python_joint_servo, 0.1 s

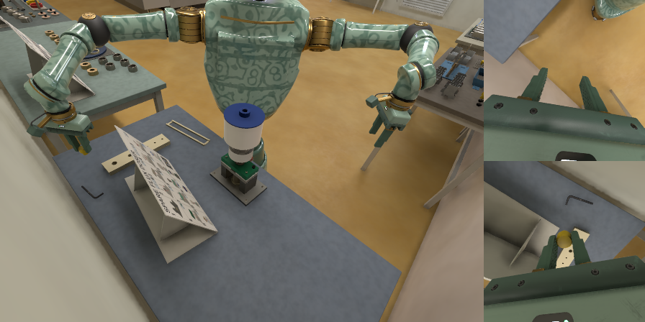R joints 99 75 -105 77 122 -95 38, 451 -553 237, 0 0 -100, -12 -99 0, 25. L joints 124 71 -119 106 -114 105 82, 430 396 325, 0 0 -100, -99 14 0, 56. Torso joints 368. Base. Camera 1004 -83 792, -69 6 -73, 1 100 7
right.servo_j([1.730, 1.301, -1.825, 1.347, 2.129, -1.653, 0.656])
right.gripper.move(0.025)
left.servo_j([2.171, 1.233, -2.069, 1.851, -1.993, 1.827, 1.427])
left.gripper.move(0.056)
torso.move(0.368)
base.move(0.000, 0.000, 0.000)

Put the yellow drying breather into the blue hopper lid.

right.servo_j([1.772, 1.177, -1.804, 1.322, 2.178, -1.737, 0.782])
right.gripper.move(0.000)
left.servo_j([2.172, 1.235, -2.068, 1.852, -1.993, 1.828, 1.426])
